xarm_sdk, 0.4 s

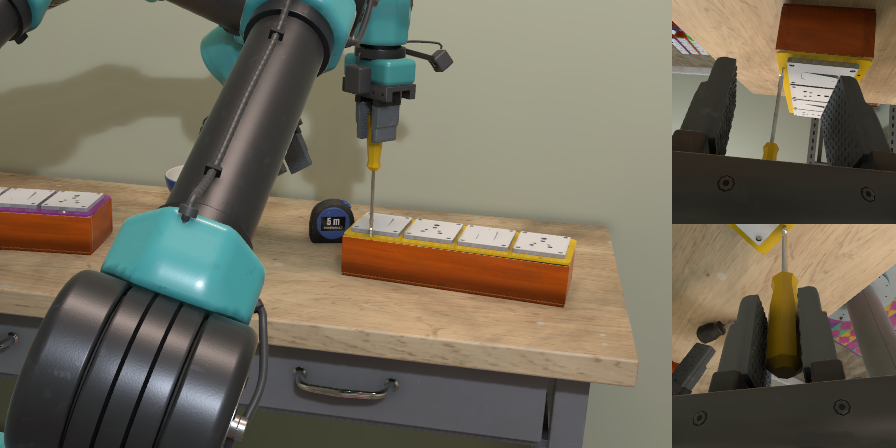R 769 20 218, 0 0 -100, -37 -93 0, 20. L 761 163 147, -4 -53 -85, 100 -2 -4, 57. Camera -400 -595 506, 82 48 -31, 51 -86 3
right.set_servo_cartesian([769.5, 20.0, 218.3, 179.8, -0.1, -21.5])
right.set_gripper_position(185)
left.set_servo_cartesian([760.5, 162.9, 147.3, -177.3, 31.9, 90.2])
left.set_gripper_position(512)

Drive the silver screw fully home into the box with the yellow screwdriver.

right.set_servo_cartesian([768.9, 17.9, 215.2, 179.8, -0.1, -70.8])
right.set_gripper_position(0)
left.set_servo_cartesian([760.7, 162.8, 147.2, -177.3, 31.9, 90.2])
